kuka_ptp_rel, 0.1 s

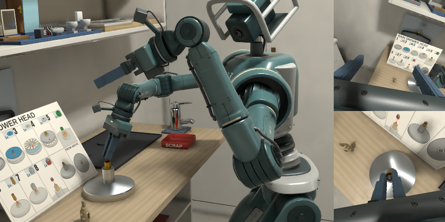R joints 82 9 -82 88 -116 79 45, 510 81 129, 35 24 -90, 55 -83 0, 13. L joints 24 75 37 115 -92 89 13, 402 436 445, 88 -17 -44, -17 -98 3, 110. Torso joints 370. Base. Camera 201 1369 606, 8 -96 -25, -100 -7 -4

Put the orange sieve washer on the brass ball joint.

R: PTP_REL {A1 -0.26, A2 -0.06, A3 -0.19, A4 -0.09, A5 -0.26, A6 -0.24, A7 0.04}
R: GRIP(9.7)
